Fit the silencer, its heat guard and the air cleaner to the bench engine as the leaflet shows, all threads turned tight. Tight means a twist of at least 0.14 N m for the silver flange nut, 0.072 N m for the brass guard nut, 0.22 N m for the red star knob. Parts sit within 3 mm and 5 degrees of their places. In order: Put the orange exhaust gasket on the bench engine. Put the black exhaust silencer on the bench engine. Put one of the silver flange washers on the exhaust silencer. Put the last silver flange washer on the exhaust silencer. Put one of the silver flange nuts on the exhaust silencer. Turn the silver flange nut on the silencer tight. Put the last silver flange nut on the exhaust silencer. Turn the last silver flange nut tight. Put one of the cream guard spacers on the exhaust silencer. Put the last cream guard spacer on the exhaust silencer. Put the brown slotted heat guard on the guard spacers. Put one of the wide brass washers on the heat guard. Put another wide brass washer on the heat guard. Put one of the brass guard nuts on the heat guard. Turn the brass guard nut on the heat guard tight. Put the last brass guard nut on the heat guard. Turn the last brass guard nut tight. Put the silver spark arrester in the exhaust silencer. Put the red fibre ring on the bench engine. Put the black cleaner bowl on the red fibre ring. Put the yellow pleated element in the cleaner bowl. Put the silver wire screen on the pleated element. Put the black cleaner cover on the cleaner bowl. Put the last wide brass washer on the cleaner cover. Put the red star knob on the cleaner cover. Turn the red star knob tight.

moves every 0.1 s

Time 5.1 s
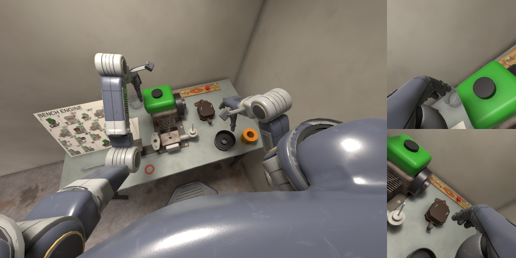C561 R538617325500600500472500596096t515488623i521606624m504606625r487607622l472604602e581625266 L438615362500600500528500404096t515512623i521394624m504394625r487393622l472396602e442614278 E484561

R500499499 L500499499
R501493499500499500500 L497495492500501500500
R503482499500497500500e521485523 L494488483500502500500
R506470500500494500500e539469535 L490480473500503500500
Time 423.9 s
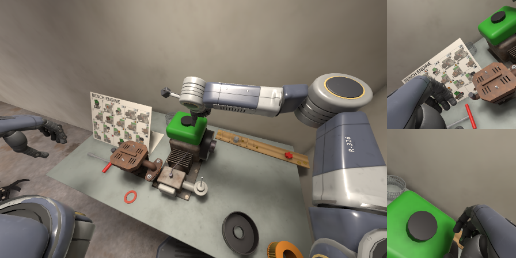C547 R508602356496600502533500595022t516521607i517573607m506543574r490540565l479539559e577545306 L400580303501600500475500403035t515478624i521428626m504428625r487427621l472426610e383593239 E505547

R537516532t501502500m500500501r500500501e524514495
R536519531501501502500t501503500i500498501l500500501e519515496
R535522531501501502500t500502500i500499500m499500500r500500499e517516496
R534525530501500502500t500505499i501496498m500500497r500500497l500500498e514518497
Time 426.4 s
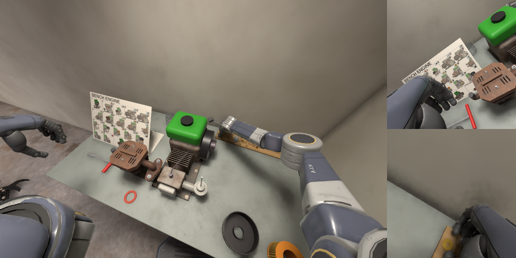C547 R548668393487599505534500594016t517525606i517568607m506543574r490540566l478540559e583586303 L400580303501600500475500403035t515478624i521428626m504428625r487427621l472426610e383593239 E505547

R500506499
R500503499
hold
hold
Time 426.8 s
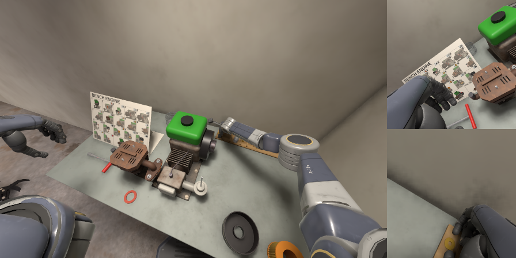C547 R548670393486599505534499594015t517525606i517568607m506543574r490540566l478540559e582587303 L400580303501600500475500403035t515478624i521428626m504428625r487427621l472426610e383593239 E505547

Rt501504500i501496500
Rt501505500i501495500
hold
Ri500495500
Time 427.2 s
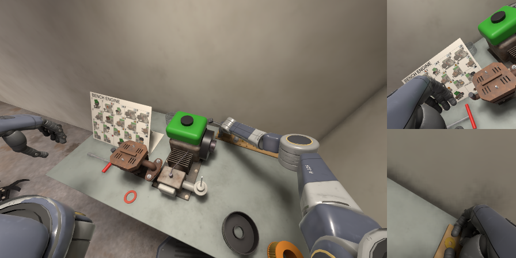C547 R547670393486599505534500594009t518529606i518564607m506543574r490540566l478540559e582587303 L400580303501600500475500403035t515478624i521428626m504428625r487427621l472426610e383593239 E505547

Ri500495500
Rt500502500
Rt500503500i501495500
Rt500504500
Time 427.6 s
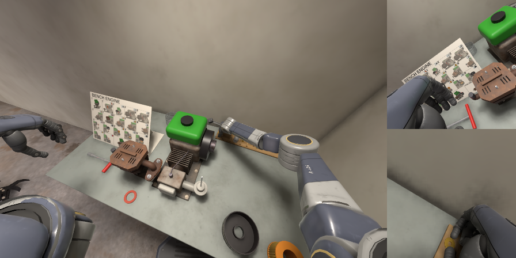C547 R548669393486599505534499594006t518531606i518560608m506543574r490540566l478540559e582587303 L400580303501600500475500403035t515478624i521428626m504428625r487427621l472426610e383593239 E505547

Rt500501499i500498499m500500499
Rt500503498i500497497m500500497r500500497l501500498
hold
Rt500504498i501495498m500500497r500500497l501500497
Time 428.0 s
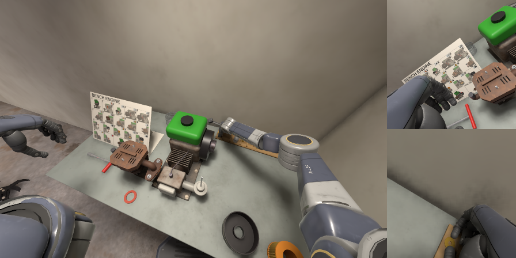C547 R547670393486599505534499594005t518532606i518561608m506543572r490540564l479540558e582587303 L400580303501600500475500403035t515478624i521428626m504428625r487427621l472426610e383593239 E505547

Rt500503499m500500497r500500497
Rm500500497r500500497l500500498
hold
R501499499m500500497r500500497l500500498
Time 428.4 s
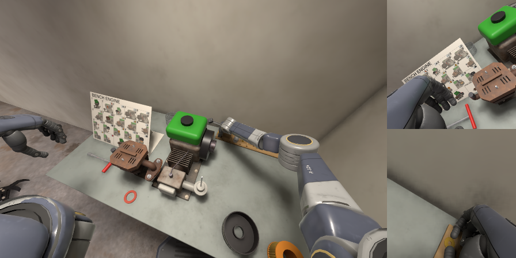C547 R547669393486599506534499594005t518532606i518561608m506543569r490540561l479540555e582587303 L400580303501600500475500403035t515478624i521428626m504428625r487427621l472426610e383593239 E505547

R501493498
R501483499500499500500m500500497r500501498l500501498e506489501
R500471499500497500500t500502499i501496499m500501499e511482500
R499462498500494500500m500501500r499502500l500501500e515479499
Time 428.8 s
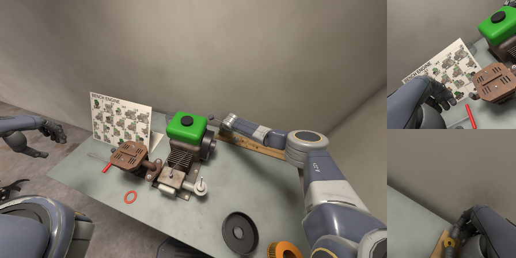C547 R547661393486599505531500595006t518532607i518560609m506544566r490541559l478541553e585583303 L400580303501600500475500403035t515478624i521428626m504428625r487427621l472426610e383593239 E505547

R497456497500492500500m500500502r499501501e516476499
R495451496500491500500i500496498l500500501
R491450494499489500500
R488451492499488500500
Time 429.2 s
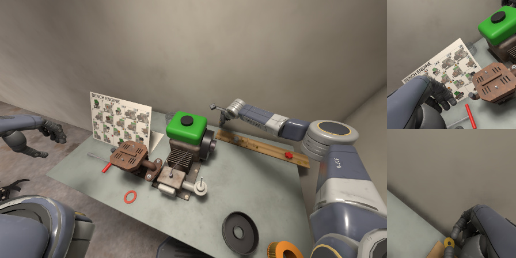C547 R544639391486599502516500599005t518531607i518560609m506544567r490542560l478541554e592572301 L399580303501600500475500403035t515478624i521428626m504428625r487427621l472426610e383593239 E505547

R484453491500488500500e508477497
R481455489500488500500e505476498
R476457486500487500500e502480500
R473461484500486500500e499484500 Le500500500
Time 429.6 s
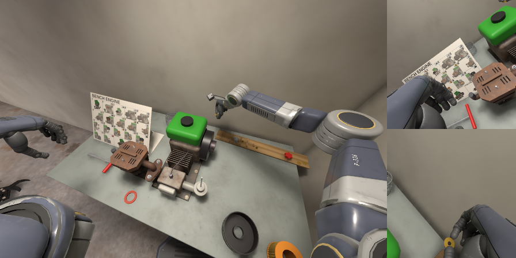C547 R534621386486599500497499600005t518531607i518560609m506544567r490542560l478541554e595563301 L399581303501600500475500403035t515478624i521428626m504428625r487427621l472426610e383594239 E505547

R469465483499486501500e497486501
R465468481499486501500e493487503
R462473480500485500500e490491505
R460477478500485500500e489493505
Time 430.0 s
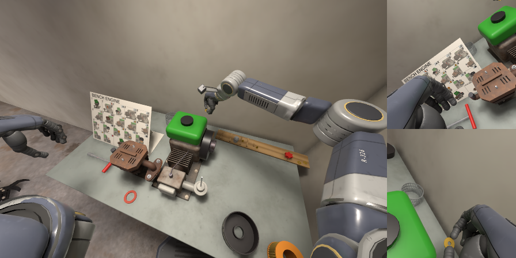C547 R518607378487599497474500597005t518531607i518560609m506544567r490542560l478541554e592556302 L400580303501600500475500403035t515478624i521428626m504428625r487427621l472426610e383593239 E505547

R459481478500485500500e485493507
R458485477500485500500e483497508
R458488477500485500500e482499508
R457492476500485500500e479500509
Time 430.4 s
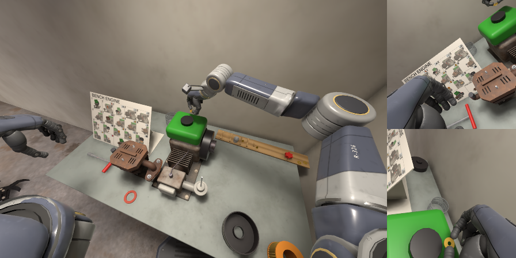C547 R499601368488599494453500588005t518531607i518560609m506544567r490542560l478541554e585554305 L400580303501600500475500403035t515478624i521428626m504428625r487427621l472426610e383593239 E505547

R456495476500485500500e477502509
R456498476500485501500e475503509
R456500476499486501500
R457502476500486500500
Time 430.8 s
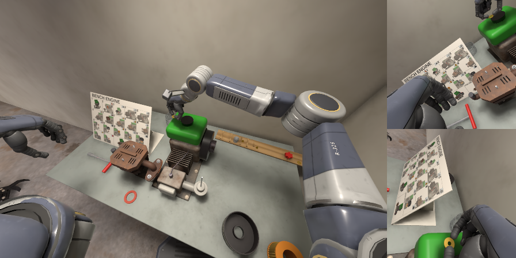C547 R481600359489599491436500577005t518531607i518560609m506544567r490542560l478541554e575555309 L400580303501600500475500403035t515478624i521428626m504428625r487427621l472426610e383593239 E505547

R457504476500486500500
R456506476500487501500e468505505
R457509476500488501500
R458510476501488500500
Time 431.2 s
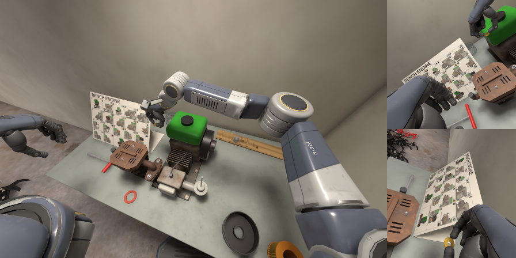C547 R459604347492599488420501561005t518531607i518560609m506544567r490542560l478541554e561557311 L400580303501600500475500403035t515478624i521428626m504428625r487427621l472426610e383593239 E505547

R458512476501488500500
R458515477500489500500
R461517479500491500500e464510496
R466518480500492501500e468510495
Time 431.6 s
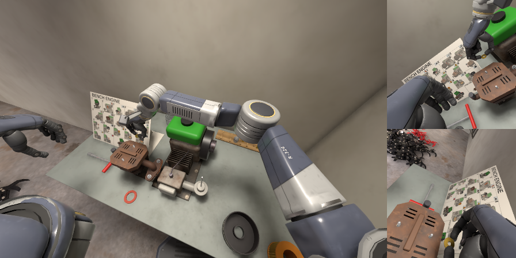C547 R441611337494599487412501547005t518531607i518560609m506544567r490542560l478541554e544563310 L400580303501600500475500403035t515478624i521428626m504428625r487427621l472426610e383593239 E505547

R475518485501494501500e476511495
R485517490500496500500e485510495
R494509495500498500500
hold
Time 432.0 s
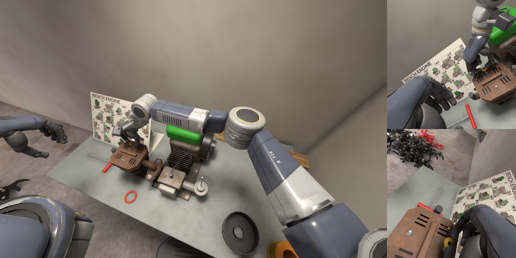C547 R435617334495599487409501542005t518531607i518560609m506544567r490542560l478541554e537567309 L400580303501600500475500403035t515478624i521428626m504428625r487427621l472426610e384593239 E505547

Rt499502498r500500501l501499501
hold
hold
hold
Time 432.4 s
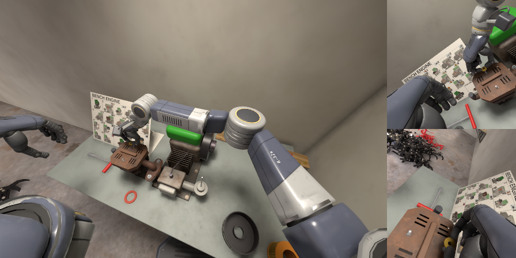C547 R435617334495599487409501542005t518532607i518560609m506544567r490541561l479540555e537567309 L400580303501600500475500403035t515478624i521428626m504428625r487427621l472426610e384593239 E505547

R501505501500500501500
R502510503
R502511502501499501500
R501509500
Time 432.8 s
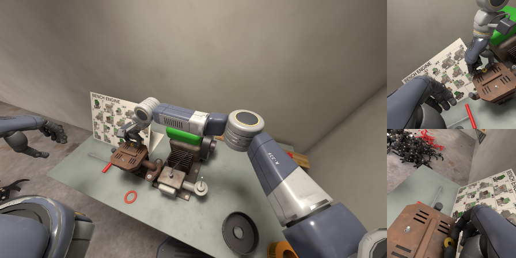C547 R435621335494599488409500541005t518532607i518560609m506544567r490541561l479540555e537569309 L400580303501600500475500403035t515478624i521428626m504428625r487427621l472426610e384593239 E505547

R501504498500500500500
R501501498
hold
hold
R501500499
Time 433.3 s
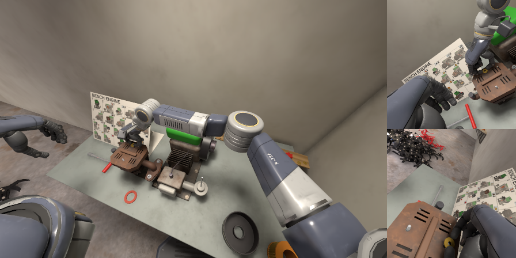C547 R435622335494599487409500542005t518532607i518560609m506544567r490541561l479540555e537570309 L400580303501600500475500403035t515478624i521428626m504428625r487427621l472426610e384593239 E505547

R501501498
R501502498
R501503499
R501503499
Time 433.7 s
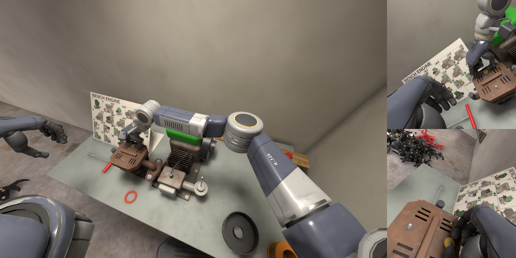C547 R435624335494599487409500542005t518532607i518560609m506544567r490541561l479540555e537571308 L400580303501600500475500403035t515478624i521428626m504428625r487427621l472426610e384593239 E505547

R501503499
R501503499
R501502499i501497498
Rt500501500i500499500
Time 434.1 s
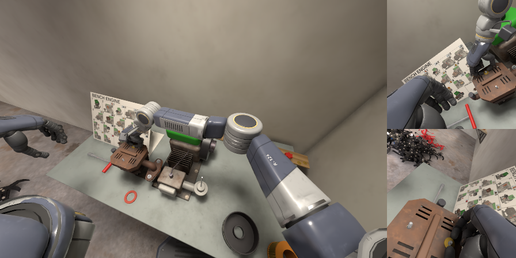C547 R435625335494599487409500542005t518532607i518560609m506544567r490541561l479540555e537572308 L400580303501600500475500403035t515478624i521428626m504428625r487427621l472426610e384593239 E505547

Rt500499500i500501500
Rt500497500i499502500
hold
Rt500500499i500503500m500500503r500500502l500500502
